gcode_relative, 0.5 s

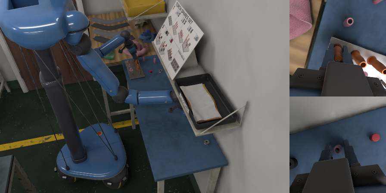R 629 -443 21, 49 -11 -86, -22 -98 0, 32. L 500 278 42, 27 1 -96, 5 -100 0, 20. Base. Camera 18 -1366 1196, 23 70 -68, 94 -35 -4

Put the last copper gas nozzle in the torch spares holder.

T2 G91 G1 X-0.1 Y-0.3 Z-5.5 A0.0 B0.0 C0.0 S0.0
